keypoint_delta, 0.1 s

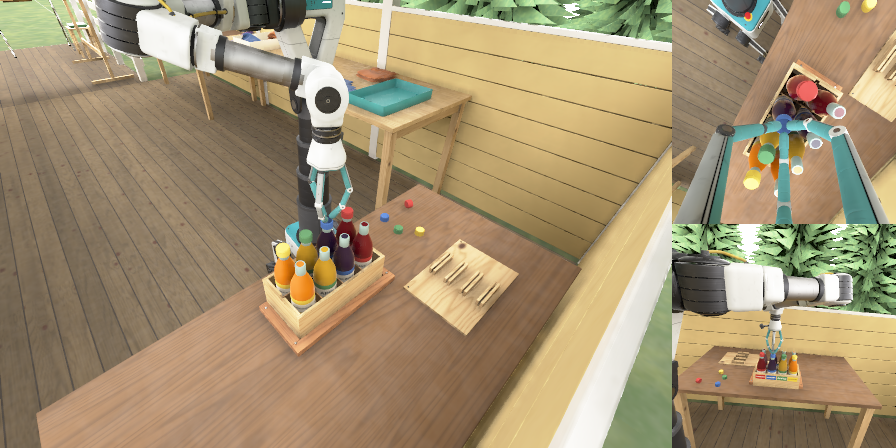R -15 486 594, 0 100 0, 67 0 -74, 10, tips 0 -11 200, 10 6 200, -10 6 200. Base. Camera 721, 1 66 76, 100 -2 0

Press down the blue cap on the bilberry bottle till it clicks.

R500505500503501496497501503t500500500i500500500m500500500 B500500500
